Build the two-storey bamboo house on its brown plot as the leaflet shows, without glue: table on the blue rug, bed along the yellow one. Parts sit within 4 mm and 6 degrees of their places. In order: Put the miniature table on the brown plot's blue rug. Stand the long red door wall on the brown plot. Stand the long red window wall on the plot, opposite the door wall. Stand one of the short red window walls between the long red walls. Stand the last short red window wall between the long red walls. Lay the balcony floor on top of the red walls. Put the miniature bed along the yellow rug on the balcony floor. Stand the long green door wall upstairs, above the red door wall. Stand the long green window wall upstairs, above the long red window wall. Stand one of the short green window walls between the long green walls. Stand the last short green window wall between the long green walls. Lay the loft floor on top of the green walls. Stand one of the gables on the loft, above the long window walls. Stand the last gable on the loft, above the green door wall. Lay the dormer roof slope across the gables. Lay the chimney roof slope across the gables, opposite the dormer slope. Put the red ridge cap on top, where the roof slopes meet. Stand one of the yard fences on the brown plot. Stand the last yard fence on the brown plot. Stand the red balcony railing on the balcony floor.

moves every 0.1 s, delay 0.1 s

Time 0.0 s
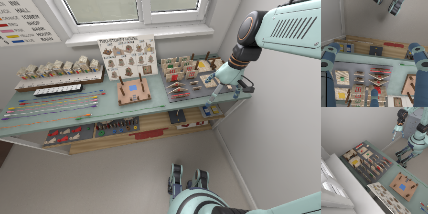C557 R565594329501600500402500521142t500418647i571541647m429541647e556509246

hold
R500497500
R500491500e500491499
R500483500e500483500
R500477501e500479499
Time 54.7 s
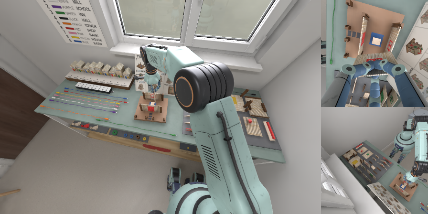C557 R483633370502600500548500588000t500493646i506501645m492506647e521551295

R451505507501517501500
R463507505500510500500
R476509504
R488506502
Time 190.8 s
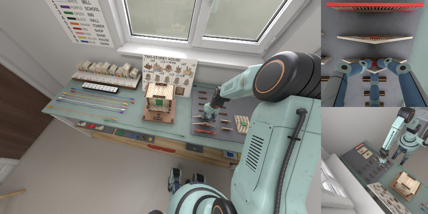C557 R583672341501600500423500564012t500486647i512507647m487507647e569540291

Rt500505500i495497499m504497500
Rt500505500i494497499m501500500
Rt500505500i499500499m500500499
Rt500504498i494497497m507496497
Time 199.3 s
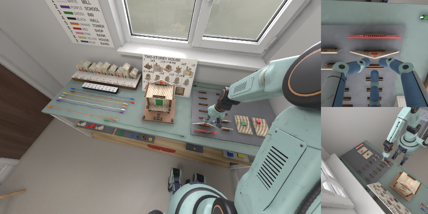C557 R580661327500600500423500564022t500481647i516509647m484510646e567527279

hold
hold
hold
R500510500
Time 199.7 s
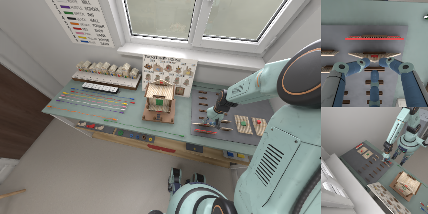C557 R580662327500600501423500564022t500481647i516509647m484510646e567528280

R499520500
R499523500
R500520500
R500512500
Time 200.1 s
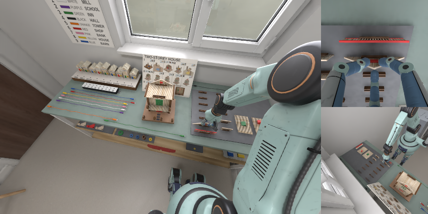C557 R580671326500600500423500564022t500481647i516509647m484510646e569533285

hold
R500500500
Rt500506500i495497500m504497500
hold
Rt500506500i495497500m504497500
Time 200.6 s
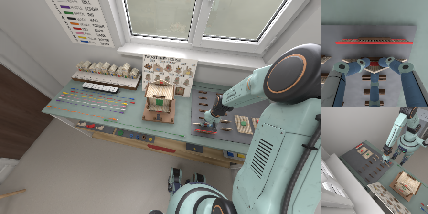C557 R580672327500600501423500564017t500484647i514508647m485509647e569534286

Rt500506500i495497500m504498500
Rt500506500i495497500m504498500
Rt500506500i495497500m504498500
Rt500501499i494497499m500500499
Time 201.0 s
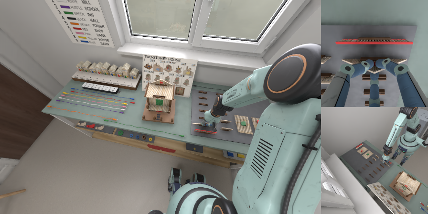C557 R580672327500600501423500564006t500491647i509505647m489507647e569534286

Rt500505497i494497496m507496496
Rt500514492i484491488m517490489
Rt500521487i476487480m526485481
Rt500522486i475486479m527484479
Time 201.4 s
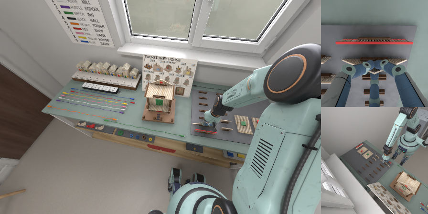C557 R580672327500600501423500564000t500493646i506503646m490506646e569534286

hold
hold
R500490500
R500478500
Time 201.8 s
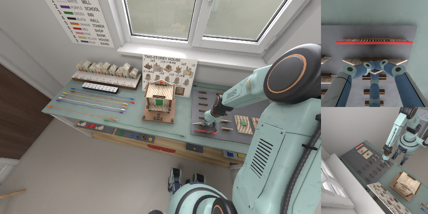C557 R580671327500600501423500564000t500494646i505503645m491506646e568533284

R500463500
R500451500
R500442501
R498438501
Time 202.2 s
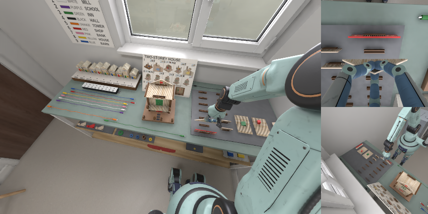C557 R580651327500600501423499564000t500494646i505503645m491506646e565522272

R492437503
R485439506
R473446510
R461454514
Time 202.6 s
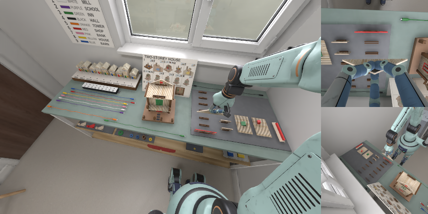C557 R574625329500600501423500564000t500494646i505503645m491506646e559513258

R451466518500499500500
R444479520
R440490520500499501500
R439497521500499501500
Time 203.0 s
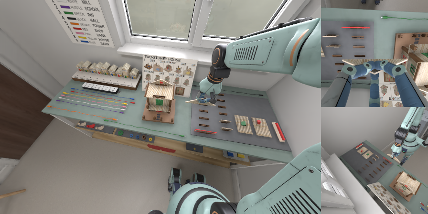C557 R551614337501600501422500563000t500494646i505503645m491506646e554513258

R438500521
R438501521501499501500
R438501521501498501500
R439502521
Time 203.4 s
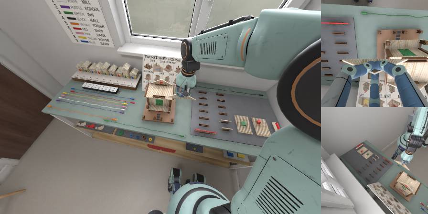C557 R524613346501600502421500562000t500494646i505503645m491506646e546518268

R442504520501499501500
R448506517
R461508513
R473509509
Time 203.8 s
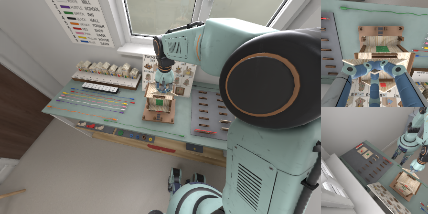C557 R503616353501600502421499561000t500494646i505503645m491506646e536525277

R487506505
R496503501
hold
hold
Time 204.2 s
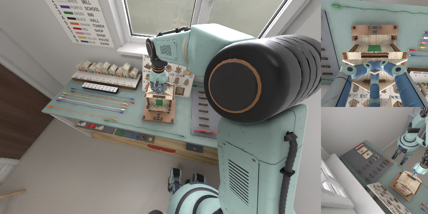C557 R499617354500600503421499561000t500494646i505503645m491506646e534527278

R500506500500500499500
R500511500500501499500
R500512500
R500510500
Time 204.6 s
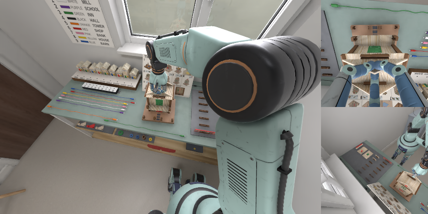C557 R499621354501600503421499562000t500494646i505503645m491506646e533528279

R500510500
R500509500
R500505500
hold
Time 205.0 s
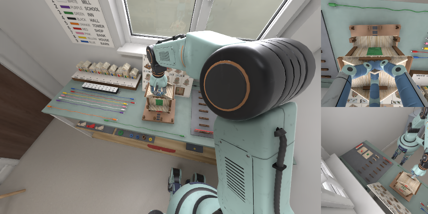C557 R499624354501600503421499562000t500494646i505503645m491506646e533529280

R500500500
hold
Rt500515491i481489486m520488486
Rt500505497i493496496m507496496
Rt500499500i501500500m499500500
Rt500497500i503502500m498501500
Rt500496500i504503500m496502500
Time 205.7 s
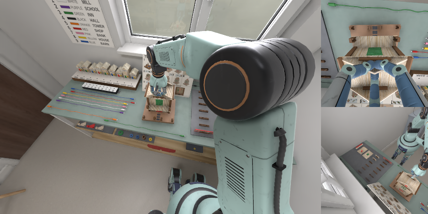C557 R499624355501600503421499562004t500492646i507504646m488507647e533529280

Rt500490500i508505500m492505500
Ri508505501m492504500
Rm497501500
Rm501499500
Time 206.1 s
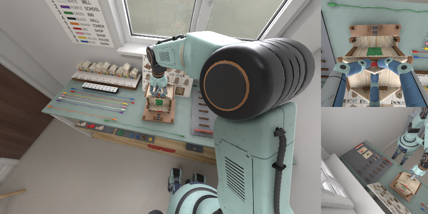C557 R499624355501600503421499562022t500482646i515509646m481511646e533529280

Rt500499500
R500498500
R500489500
R501480500
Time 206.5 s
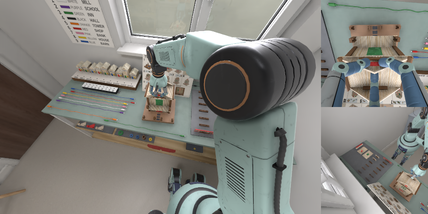C557 R499622354501600503421499562022t500481646i516509647m483510646e533528280

R506479499
R514484498500501499500t500494500i506503500m495503500
R531490496501507499500t500486500i512507500m488507500
R547495493503514499500
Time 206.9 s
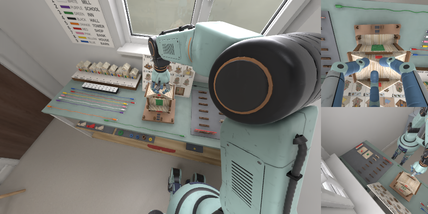C557 R506615353502600503424499565034t500475646i521512647m479512646e537524276

R557497491504518499500
R561498490504520499500
R562499490504521498500
R562500490503520498500
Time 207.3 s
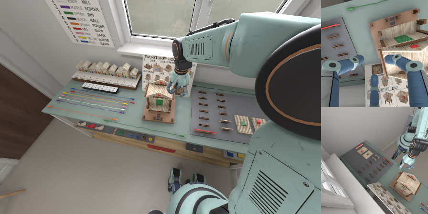C557 R532614350505599509446495584049t500467646i528516647m471516646e547517267

R561500490503518498500
R561500491503518497500
R562500491502518497500
R562500491502518497500
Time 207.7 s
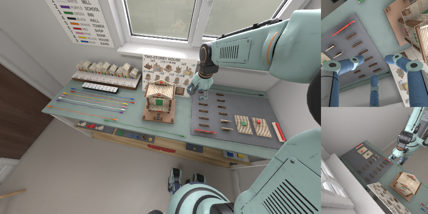C557 R559615345510599511471492595050t500467646i528516647m471517646e554514261

R562500490502518496500
R561500491502518496500
R561500491502518496500
R562500491502519496500
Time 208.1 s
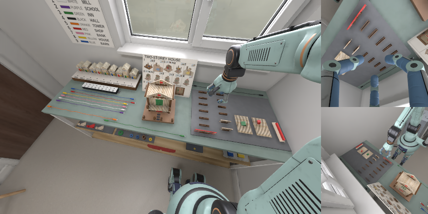C557 R586614341517598511497490599050t500467646i528516647m471517646e560513259

R562500491502518495500
R562500491501518495500
R562500492501518496500
R562501492501518496500
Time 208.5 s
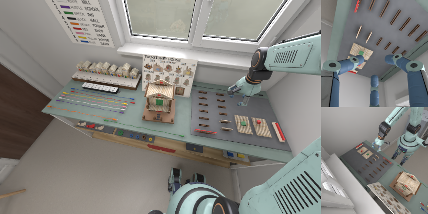C557 R613614336524597507524487596050t500467646i528516647m471517646e566515261

R561504492501519495500
R560508492500520494500
R557517493500521494500
R551526494500521495500
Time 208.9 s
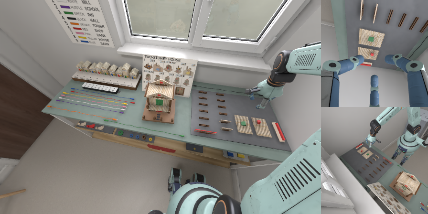C557 R639618332532595499550484585050t500467646i528516647m471517646e576521268

R540533495500514496500
R529537496
R519541498500501499500
R513543499
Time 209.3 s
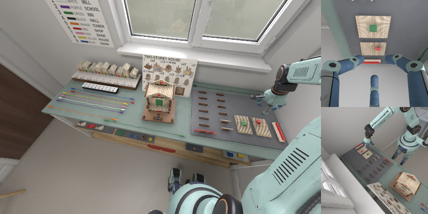C557 R653633330534594495560483578050t500467646i528516647m471517646e586530275

R507544500
R503545500
R501545500
R500543500
